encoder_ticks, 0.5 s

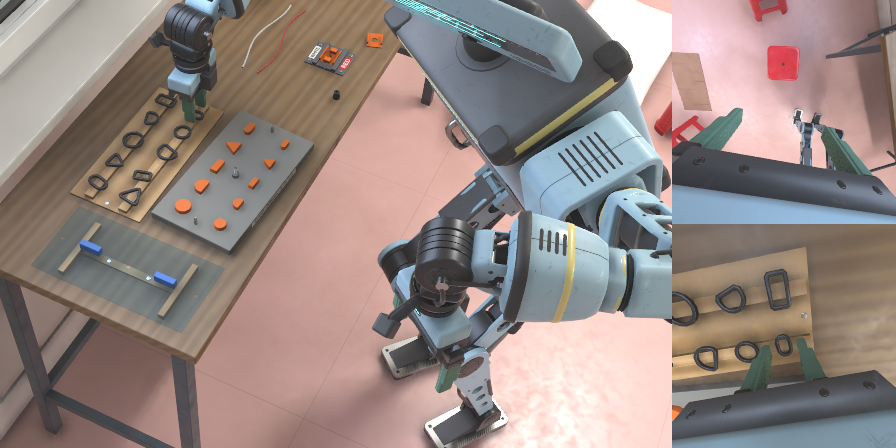R joints 124 73 -110 106 -94 73 -100, 458 -427 34, -1 0 -100, -74 -67 1, 36. L joints 12 123 33 112 122 -87 36, 430 364 306, 0 0 -100, 0 -100 0, 110. Torso joints 338. Base. Camera 919 911 1456, -32 -53 -78, -89 44 7
3463,2882,795,3251,984,2883,916,36,2182,3442,2429,3318,3433,1053,2457,110,338,0,0,2048

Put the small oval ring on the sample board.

3453,2880,792,3252,972,2869,922,16,2182,3442,2429,3318,3433,1053,2457,110,338,0,0,2048
